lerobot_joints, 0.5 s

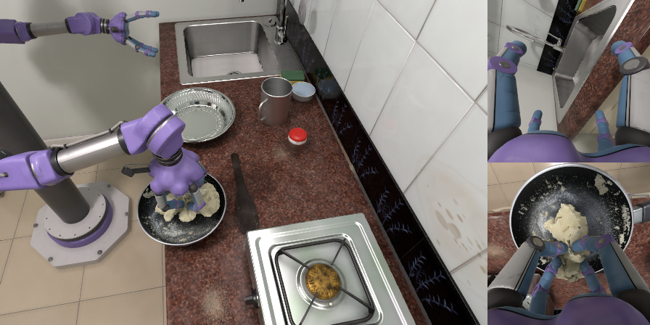R joints 24 43 79 85 -129 6, 580 -596 904, 6 -4 -100, 85 53 3, 29, tips 0 -15 173, 21 0 173, 2 34 174, -26 -2 174. L joints -18 19 112 44 -18 54, 617 284 905, 96 -21 -20, -27 -91 -32, 195, tips 0 110 179, 110 0 179, 0 -110 179, -110 0 179. Camera 581 -1064 1634, 20 59 -78, 95 -31 2
{"right_j1.pos": 24.3, "right_j2.pos": 43.2, "right_j3.pos": 79.3, "right_j4.pos": 85.2, "right_j5.pos": -129.1, "right_j6.pos": 6.3, "right_grip.pos": 15, "right_thumb_x.pos": 0.0, "right_thumb_y.pos": -14.5, "right_thumb_z.pos": 173.3, "right_index_x.pos": 20.8, "right_index_y.pos": 0.4, "right_index_z.pos": 173.0, "right_middle_x.pos": 1.6, "right_middle_y.pos": 34.5, "right_middle_z.pos": 174.3, "right_ring_x.pos": -25.8, "right_ring_y.pos": -2.1, "right_ring_z.pos": 173.6, "left_j1.pos": -17.7, "left_j2.pos": 18.8, "left_j3.pos": 111.5, "left_j4.pos": 43.9, "left_j5.pos": -17.8, "left_j6.pos": 53.5, "left_grip.pos": 100, "left_thumb_x.pos": 0.0, "left_thumb_y.pos": 109.8, "left_thumb_z.pos": 178.8, "left_index_x.pos": 109.9, "left_index_y.pos": 0.0, "left_index_z.pos": 178.8, "left_middle_x.pos": 0.0, "left_middle_y.pos": -109.9, "left_middle_z.pos": 178.8, "left_ring_x.pos": -109.9, "left_ring_y.pos": 0.0, "left_ring_z.pos": 178.8}

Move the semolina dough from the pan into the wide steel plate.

{"right_j1.pos": 17.4, "right_j2.pos": 51.1, "right_j3.pos": 92.3, "right_j4.pos": 87.5, "right_j5.pos": -122.7, "right_j6.pos": 10.8, "right_grip.pos": 6, "right_thumb_x.pos": 0.0, "right_thumb_y.pos": 1.2, "right_thumb_z.pos": 165.3, "right_index_x.pos": -2.0, "right_index_y.pos": -0.5, "right_index_z.pos": 160.1, "right_middle_x.pos": -0.3, "right_middle_y.pos": 11.4, "right_middle_z.pos": 163.2, "right_ring_x.pos": -2.1, "right_ring_y.pos": -0.1, "right_ring_z.pos": 161.5, "left_j1.pos": -17.7, "left_j2.pos": 18.7, "left_j3.pos": 111.5, "left_j4.pos": 43.8, "left_j5.pos": -17.8, "left_j6.pos": 53.6, "left_grip.pos": 100, "left_thumb_x.pos": 0.0, "left_thumb_y.pos": 109.8, "left_thumb_z.pos": 178.8, "left_index_x.pos": 109.9, "left_index_y.pos": 0.0, "left_index_z.pos": 178.8, "left_middle_x.pos": 0.0, "left_middle_y.pos": -109.9, "left_middle_z.pos": 178.8, "left_ring_x.pos": -109.9, "left_ring_y.pos": 0.0, "left_ring_z.pos": 178.8}
